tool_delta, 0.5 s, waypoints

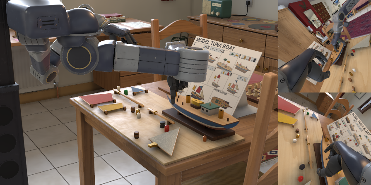R 131 529 1495, 2 100 -1, 15 1 99, 43, tips 15 6 125, 15 86 126, 6 44 74, -10 40 66, -22 39 59. L -55 393 1651, 32 94 -9, -91 33 26, 30, tips 15 -24 124, 24 -70 125, 7 -70 126, -10 -40 66, -21 -39 59. Base. Camera 651, 0 32 95, 100 1 0

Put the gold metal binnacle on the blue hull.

R558530516500501527491t500506500i500491500m500500500r500501500l501500499 L495514490501502505499t500499500i500500500m500500500r500500500l500500500 B500500500
